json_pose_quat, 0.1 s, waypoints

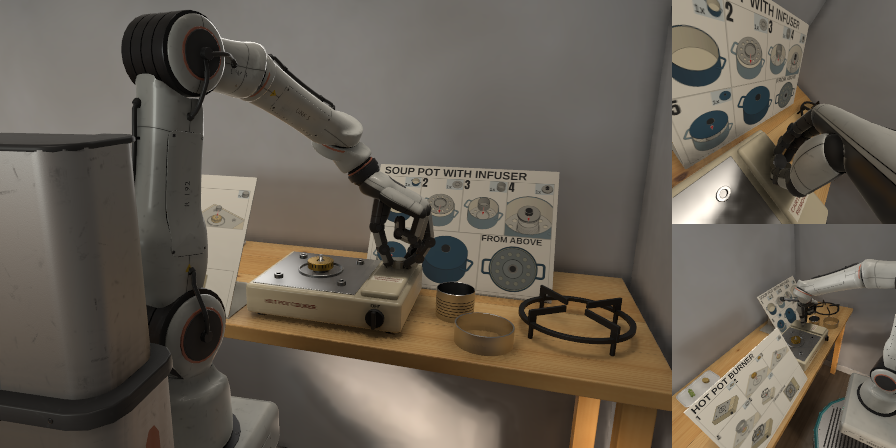R 523 -264 106, 0 0 -100, 25 -97 0, 20, tips 21 42 177, 34 84 178, 9 82 177, -14 58 82, -30 58 74. Base. Camera -534 -368 451, 94 22 -25, 22 -97 0
{"arm": {"position": [0.523, -0.264, 0.106], "rotation": [0.000, -0.992, -0.125, 0.000], "gripper": 0.020, "thumb": [0.021, 0.042, 0.177], "index": [0.034, 0.084, 0.178], "middle": [0.009, 0.082, 0.177], "ring": [-0.014, 0.058, 0.082], "little": [-0.030, 0.058, 0.074]}, "base": [0.000, 0.000, 0.000]}

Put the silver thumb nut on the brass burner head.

{"arm": {"position": [0.524, -0.264, 0.106], "rotation": [0.004, -0.992, -0.125, -0.001], "gripper": 0.005, "thumb": [0.022, 0.053, 0.175], "index": [0.032, 0.078, 0.177], "middle": [0.009, 0.077, 0.175], "ring": [-0.014, 0.060, 0.080], "little": [-0.030, 0.059, 0.073]}, "base": [-0.001, 0.000, 0.000]}
